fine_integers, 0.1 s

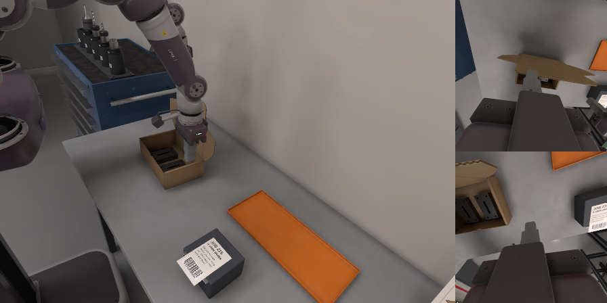R 474 -222 202, 0 0 -100, 1 -100 0, 0. L 586 65 311, 14 0 -99, 2 -100 0, 0. Base. Camera 190 -777 683, 49 64 -59, 83 -54 9
47394,-22242,20213,31413,109,-17,0,58650,6454,31110,31301,316,2207,0,0,0,0

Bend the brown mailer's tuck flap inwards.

47408,-22247,20208,31415,108,-15,0,58708,6468,30866,31301,302,2180,0,0,18,-5
